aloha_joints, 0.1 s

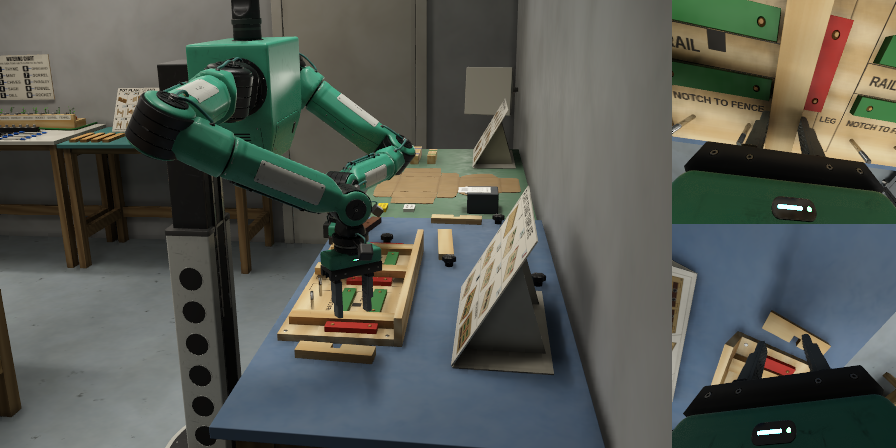R joints 78 90 -108 114 -104 63 -99, 391 -520 114, 1 -1 -100, -80 -61 0, 52. L joints 53 4 -100 108 51 -90 107, 296 -101 48, 0 0 -100, 0 -100 0, 41. Torso joints 798. Base. Camera 616 -1826 681, -18 94 -29, 98 18 -3
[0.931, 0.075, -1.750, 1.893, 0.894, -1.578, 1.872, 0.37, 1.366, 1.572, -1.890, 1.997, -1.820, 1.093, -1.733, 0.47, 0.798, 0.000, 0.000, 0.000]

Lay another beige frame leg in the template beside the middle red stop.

[0.924, 0.074, -1.756, 1.880, 0.885, -1.568, 1.866, 0.25, 1.366, 1.572, -1.890, 1.997, -1.820, 1.093, -1.733, 0.47, 0.798, 0.000, 0.000, 0.000]
